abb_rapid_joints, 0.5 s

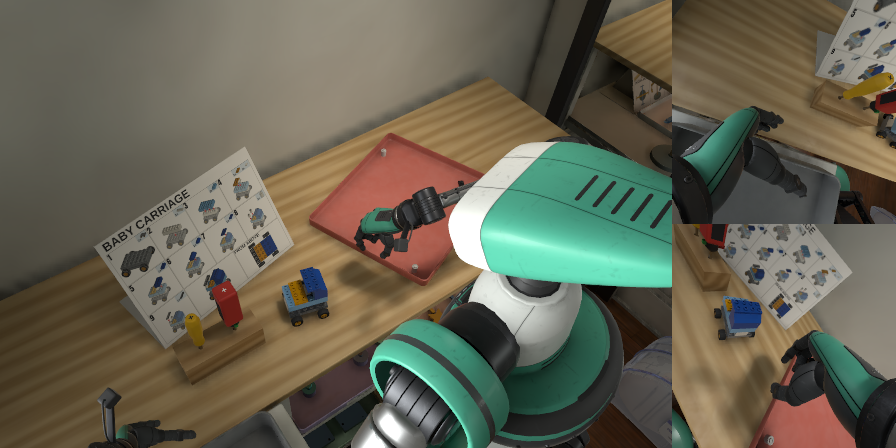R joints 52 57 -72 132 32 -69 58, 398 -100 150, 1 1 -100, 95 33 1, 21, tips 15 22 124, 15 74 126, 6 44 74, -10 40 66, -21 39 60. L joints 3 46 29 82 71 -98 23, 382 479 150, -20 -74 -64, -77 -29 57, 96, tips 15 12 123, 21 -106 124, 4 -106 125, -13 -107 122, -28 -104 102. Torso joints 320. Base. Camera -112 535 1225, 45 -45 -77, -71 -70 0
T_ROB_R: MoveAbsJ [52.5,57.0,-72.1,131.7,31.9,-68.8,57.6], vmax, fine, tool0;
T_ROB_R: g_MoveTo 21.4;
T_ROB_R: Set_thumb [14.8,22.3,124.4];
T_ROB_R: Set_index [15.1,73.7,125.6];
T_ROB_R: Set_middle [6.3,43.8,74.0];
T_ROB_R: Set_ring [-9.8,39.9,65.8];
T_ROB_R: Set_little [-21.0,38.8,59.6];
T_ROB_L: MoveAbsJ [3.1,45.7,29.0,81.9,71.3,-97.6,23.2], vmax, fine, tool0;
T_ROB_L: g_MoveTo 96.0;
T_ROB_L: Set_thumb [15.1,12.0,123.1];
T_ROB_L: Set_index [21.1,-105.7,124.2];
T_ROB_L: Set_middle [4.0,-106.2,125.3];
T_ROB_L: Set_ring [-12.5,-106.9,121.5];
T_ROB_L: Set_little [-28.1,-104.4,102.2];
Set_torso [320.3];
Set_base [0.0,0.0,0.0];

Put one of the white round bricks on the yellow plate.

T_ROB_R: MoveAbsJ [38.8,68.9,-72.7,137.4,14.3,-76.1,86.3], vmax, fine, tool0;
T_ROB_R: g_MoveTo 7.0;
T_ROB_R: Set_thumb [15.8,28.1,123.0];
T_ROB_R: Set_index [16.0,64.2,123.9];
T_ROB_R: Set_middle [6.3,43.3,72.7];
T_ROB_R: Set_ring [-9.8,40.9,64.6];
T_ROB_R: Set_little [-21.1,39.4,58.3];
T_ROB_L: MoveAbsJ [3.2,45.8,28.9,81.9,71.2,-97.6,23.2], vmax, fine, tool0;
T_ROB_L: Set_thumb [15.0,12.0,123.1];
T_ROB_L: Set_index [21.1,-105.6,124.2];
